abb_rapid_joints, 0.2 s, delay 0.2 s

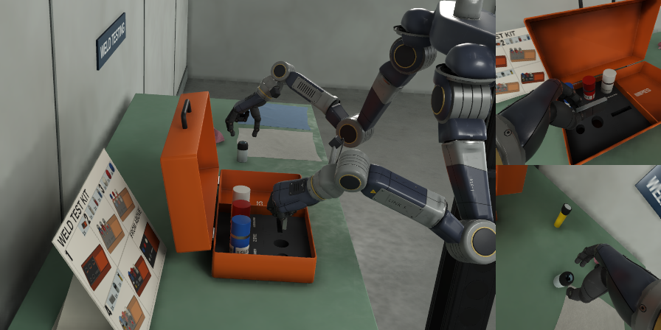R joints 38 32 -1 78 22 -79 -35, 526 -450 102, 0 0 -100, 100 0 0, 55, tips 15 12 125, 23 82 125, 7 82 125, -10 40 66, -21 39 60. L joints 96 29 -87 115 56 -70 12, 431 199 158, 2 -50 -86, -100 5 -5, 4, tips 15 -36 124, 22 -56 125, 6 -54 126, -10 -43 56, -22 -41 51. Torso joints 636. Base. Camera 569 1501 837, -3 -92 -40, -100 0 7
T_ROB_R: MoveAbsJ [38.0,31.6,-0.6,78.0,22.3,-79.3,-35.5], vmax, fine, tool0;
T_ROB_R: g_MoveTo 55.2;
T_ROB_R: Set_thumb [15.0,11.9,124.6];
T_ROB_R: Set_index [23.5,81.8,125.2];
T_ROB_R: Set_middle [6.6,82.3,125.5];
T_ROB_R: Set_ring [-9.7,40.2,66.4];
T_ROB_R: Set_little [-21.4,39.2,59.5];
T_ROB_L: MoveAbsJ [96.1,29.5,-87.5,114.6,56.2,-69.8,11.6], vmax, fine, tool0;
T_ROB_L: g_MoveTo 3.8;
T_ROB_L: Set_thumb [15.0,-36.4,124.1];
T_ROB_L: Set_index [22.0,-56.0,125.3];
T_ROB_L: Set_middle [5.7,-54.4,125.6];
T_ROB_L: Set_ring [-9.9,-42.9,55.7];
T_ROB_L: Set_little [-21.7,-41.4,50.9];
Set_torso [635.7];
Set_base [0.0,0.0,0.0];

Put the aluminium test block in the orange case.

T_ROB_R: g_MoveTo 55.6;
T_ROB_R: Set_thumb [15.1,11.6,124.7];
T_ROB_R: Set_index [23.5,82.0,125.2];
T_ROB_R: Set_middle [6.6,82.8,125.1];
T_ROB_R: Set_ring [-9.8,40.2,65.7];
T_ROB_R: Set_little [-21.2,39.4,59.6];
T_ROB_L: MoveAbsJ [92.8,22.5,-96.7,119.2,40.9,-68.2,21.7], vmax, fine, tool0;
T_ROB_L: g_MoveTo 0.0;
T_ROB_L: Set_thumb [17.0,-67.4,109.1];
T_ROB_L: Set_index [19.9,-38.9,117.4];
T_ROB_L: Set_middle [4.5,-36.4,114.7];
T_ROB_L: Set_ring [-10.1,-43.2,55.5];
T_ROB_L: Set_little [-21.3,-41.4,50.8];
Set_base [0.0,-0.1,0.0];
